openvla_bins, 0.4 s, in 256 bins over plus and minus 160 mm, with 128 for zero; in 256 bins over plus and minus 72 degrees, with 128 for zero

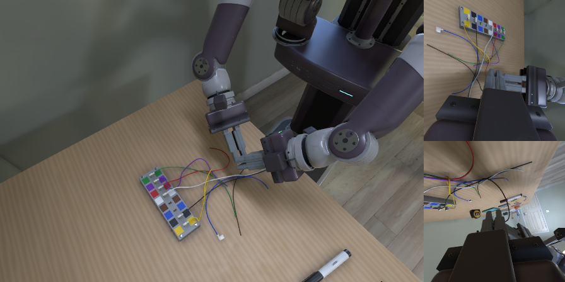R 67 37 591, 33 94 8, 94 -33 8, 9. L 72 48 558, -72 19 67, -32 -94 -8, 4. Camera 1423, -1 -54 -84

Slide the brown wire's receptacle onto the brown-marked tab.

127 128 128 128 128 128 51 128 128 128 128 128 128 0
